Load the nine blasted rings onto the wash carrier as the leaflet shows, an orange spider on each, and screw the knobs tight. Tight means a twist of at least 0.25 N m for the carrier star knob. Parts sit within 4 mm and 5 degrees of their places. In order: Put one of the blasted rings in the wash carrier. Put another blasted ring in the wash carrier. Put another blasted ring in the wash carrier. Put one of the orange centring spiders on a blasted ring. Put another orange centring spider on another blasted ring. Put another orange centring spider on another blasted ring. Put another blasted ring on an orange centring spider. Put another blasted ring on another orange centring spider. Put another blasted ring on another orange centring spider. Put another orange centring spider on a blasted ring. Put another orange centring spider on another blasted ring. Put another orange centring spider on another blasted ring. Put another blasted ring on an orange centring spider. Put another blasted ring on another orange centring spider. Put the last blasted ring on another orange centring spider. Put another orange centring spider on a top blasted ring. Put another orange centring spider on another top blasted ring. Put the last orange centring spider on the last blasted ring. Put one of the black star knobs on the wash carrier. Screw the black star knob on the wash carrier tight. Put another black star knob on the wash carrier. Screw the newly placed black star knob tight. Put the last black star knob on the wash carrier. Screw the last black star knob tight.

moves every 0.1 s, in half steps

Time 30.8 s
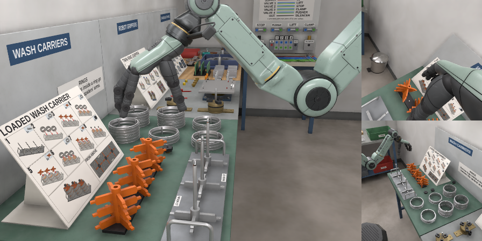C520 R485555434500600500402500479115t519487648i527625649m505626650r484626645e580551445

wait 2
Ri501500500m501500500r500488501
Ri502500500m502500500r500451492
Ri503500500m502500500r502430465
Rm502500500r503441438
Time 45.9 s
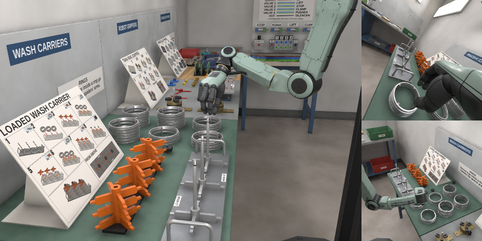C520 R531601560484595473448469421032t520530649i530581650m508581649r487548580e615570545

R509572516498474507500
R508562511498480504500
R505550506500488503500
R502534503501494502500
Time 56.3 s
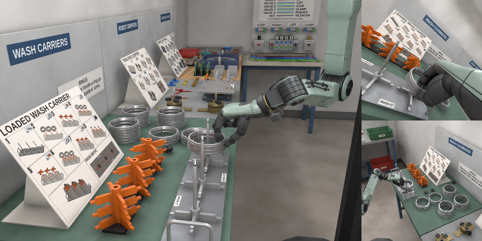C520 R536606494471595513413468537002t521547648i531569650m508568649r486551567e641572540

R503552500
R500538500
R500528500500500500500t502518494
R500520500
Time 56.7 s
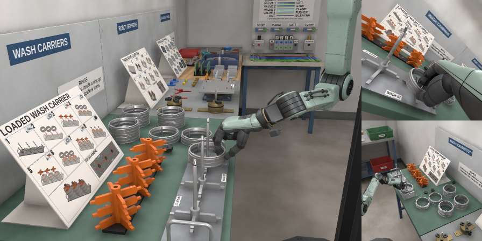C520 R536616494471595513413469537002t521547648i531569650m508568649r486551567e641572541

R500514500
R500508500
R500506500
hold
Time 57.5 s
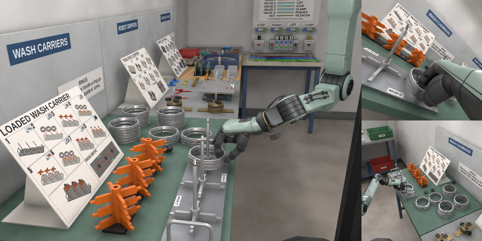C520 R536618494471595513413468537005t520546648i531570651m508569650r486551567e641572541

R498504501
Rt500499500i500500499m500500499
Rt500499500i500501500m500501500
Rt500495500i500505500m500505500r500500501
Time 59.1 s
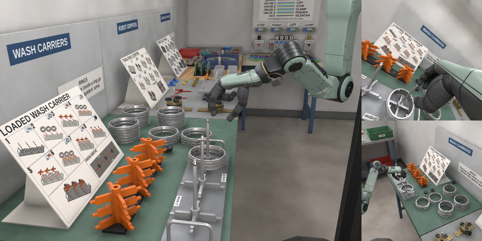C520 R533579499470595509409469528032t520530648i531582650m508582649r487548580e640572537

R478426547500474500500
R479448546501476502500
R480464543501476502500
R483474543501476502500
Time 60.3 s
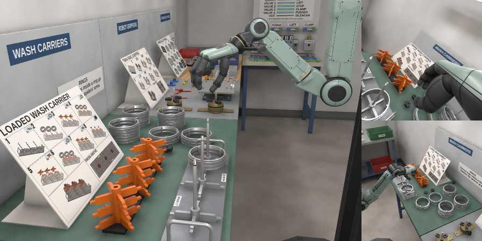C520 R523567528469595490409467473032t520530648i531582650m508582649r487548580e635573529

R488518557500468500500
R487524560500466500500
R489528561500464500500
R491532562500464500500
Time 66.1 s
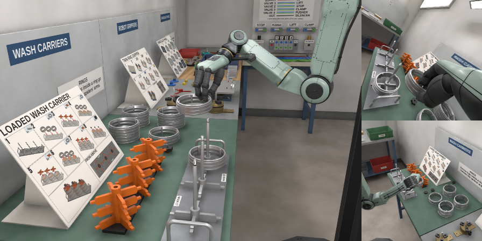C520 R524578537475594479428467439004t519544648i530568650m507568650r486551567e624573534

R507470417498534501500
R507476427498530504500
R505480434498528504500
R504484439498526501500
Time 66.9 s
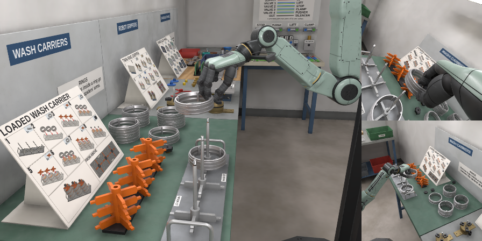C520 R526570508468594491409467474004t519544648i530568650m507568650r486551567e643572531

R504490449498520501500
R504492449498520501500
R503494448500520503500
R503494448500520503500
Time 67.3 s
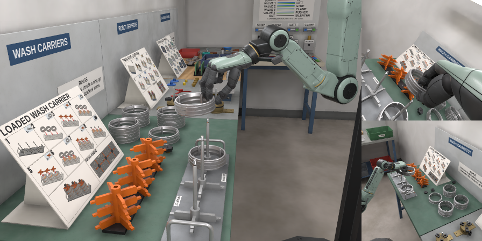C520 R527569497466594496407466489004t519544648i530568650m507568650r486551567e641572534

R503494445498520501500
R504496442498522501500
R503498438500526500500
R504498432500528500500t503521492i498486494r500501500
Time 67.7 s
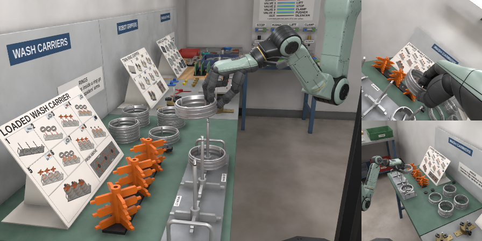C520 R527568485466594502406466506004t519544648i530568650m507568650r486551567e631573531

R504502422500530500500
R506506415500532500500
R506512415500532500500
R505518424500530500500
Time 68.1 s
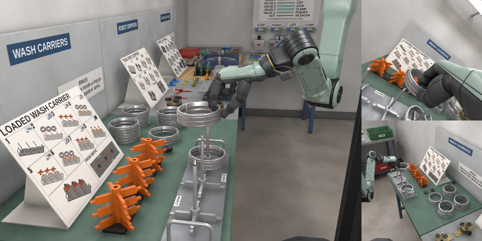C520 R529570467467594510411465529004t519544648i531567650m507568650r486552567e620571516

R504522442500524500500
R503522460499516498500
R503520480499508498500
R501514494
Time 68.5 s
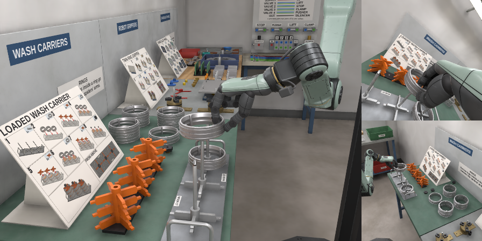C520 R529575457469594515415466541004t519544648i531567649m507568650r486552567e616569506

hold
hold
hold
hold
hold
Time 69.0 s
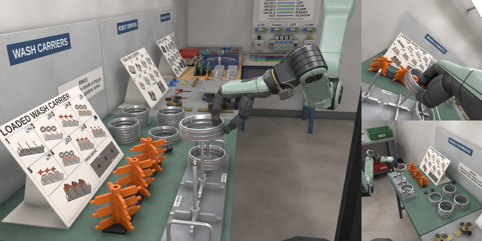C520 R529576457469594515415466541004t519544648i531567649m507568650r486552567e616569506

R500510500501504504500
R500526500502506506500
R500548500502506509500
R500570500500506507500
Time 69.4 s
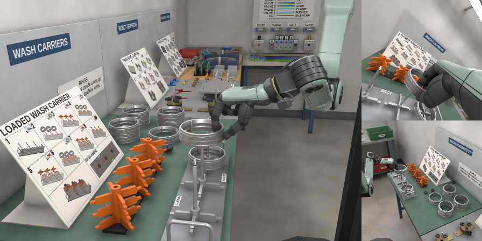C520 R529582457466593516418463543004t519544648i531567649m507568650r486552567e617569508

R502586499501504504500
R502590499t504521492
R501588502
R501582502
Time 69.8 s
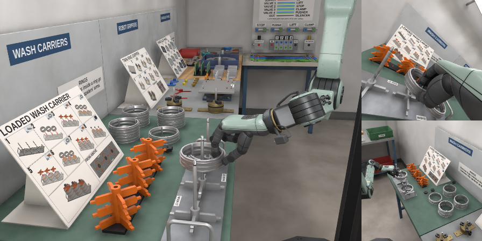C520 R529602457465592518420461545004t519544648i531567649m507568650r486552567e619570511

R501568502
R500552500
R500538500
R503528500
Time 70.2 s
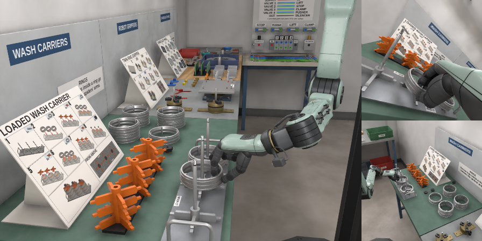C520 R529615457465592518420461545004t519544648i531567649m507568650r486552567e620570511

R503520500
R500514500
R500510500
R500504500
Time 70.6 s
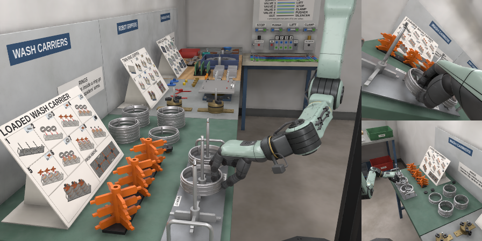C520 R529619457465592517420461545004t519544648i531567649m507568650r486552567e620570511

R500504500t504522492i496486494
hold
hold
Rt502511497i500493497m500494497
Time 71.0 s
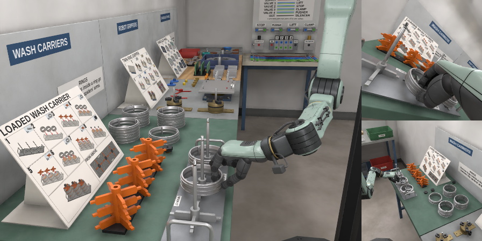C520 R529619457465592517419461545004t519544648i529567649m507568650r486552567e620570511

R501502502t501500500i501500500m500499500
Rt500499500m500501500
R500502500i500501500
Rt500499500m500501500
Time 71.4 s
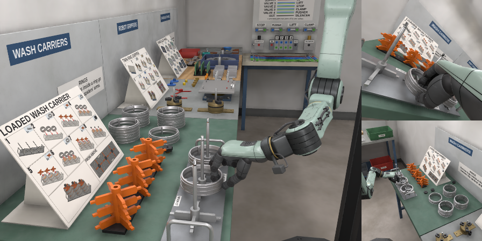C520 R529619457465592517420461545009t519542648i530569650m508570650r486552567e620570511

Ri500501500
Rt500495500i500505500m500505500r500500501
Rt501491500i500510500m500509499r500498505
Rt501493500i500508500m500507499r500499506
R500492500t501499500i500502500m500501500r500499506
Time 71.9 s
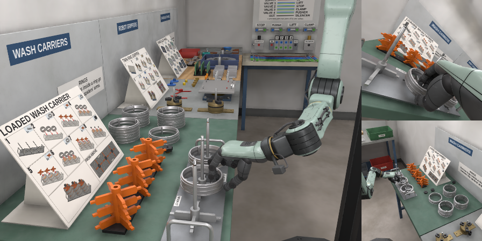C520 R529619457465592517420461545024t519534648i530577650m508577649r487550571e620570511

R500478500t500498500i500502500m500502500r500499506
R500454500t500496500i500504500m500504500r500498505
R500426500r500498505
R500406500
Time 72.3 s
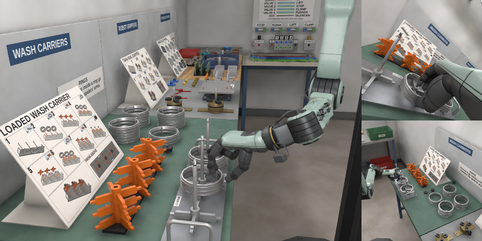C520 R529609457465592517419461545030t519531648i530581650m508581649r487549578e620570511

R500398503
R497400512
R494408532502498499500
R489424558502494499500
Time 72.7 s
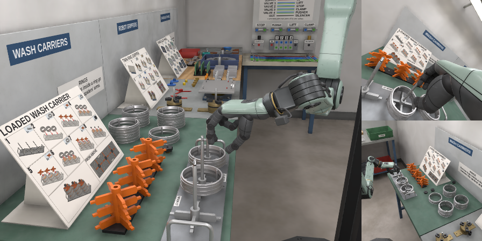C520 R528587460465592517419462544032t519530648i530581650m508581649r487548580e619570511

R485444584500492500500
R485460599500490500500
R482472606500490500500
R482482606501490502500
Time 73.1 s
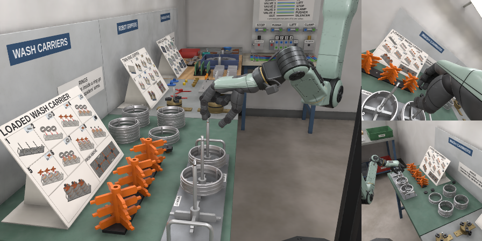C520 R525577481465593513415463538032t519530648i530581650m508581649r487548580e625572523

R482490606503488500500
R483496603503488500500
R485502596501490502500
R486504591500492500500
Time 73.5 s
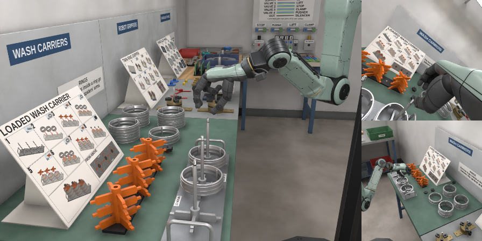C520 R521576503465593511412463529032t519530648i530581650m508581649r487548580e635573533

R487506585500492500500
R486508581501492502500
R485508579501494502500
R487510580501494502500
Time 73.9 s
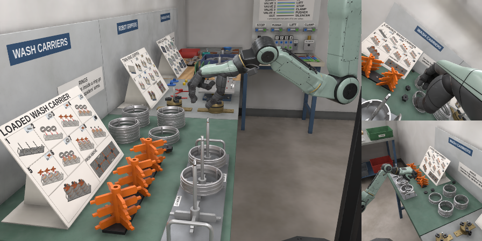C520 R518577522465593508410464524032t519530648i530581650m508581649r487548580e642572533

R487512580500492500500
R486514578502492499500
R485512579503492500500
R486514581501492502500
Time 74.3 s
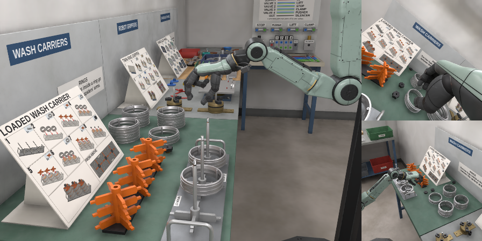C520 R515580539465593506408464517032t519530648i530581650m508581649r487548580e643572529

R485516584500492500500
R485518586500492500500
R484522592502492499500
R483524598502490499500
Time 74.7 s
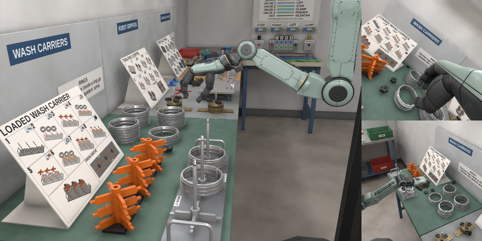C520 R512584558464593503407464511032t519530648i530581650m508581649r487548580e635573528

R484528602502490499500
R483532603502490499500
R483534603502490499500
R483538600502490499500
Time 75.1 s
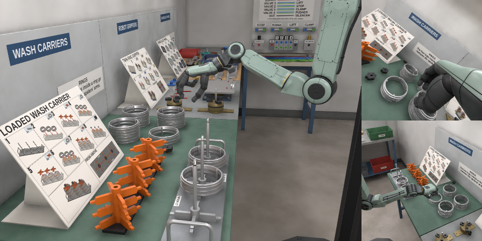C520 R508591581465594500406465502032t519530648i530581650m508581649r487548580e623572536

R484542595502492499500
R486546588502492499500
R489546571502494499500
R491544552502496499500
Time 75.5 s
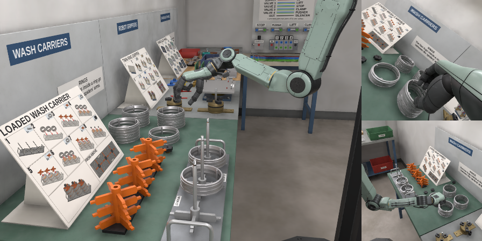C520 R505601600465594498406465496032t519530648i530581650m508581649r487548580e614570548

R496536531
R498526514500498500500
R500514503
hold
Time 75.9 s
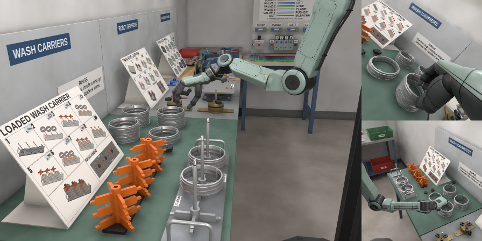C520 R505607605466594497406465494032t519530648i530581650m508581649r487548580e611569551

hold
R500500500
hold
hold
R500512500t500501500i500499500m500499500
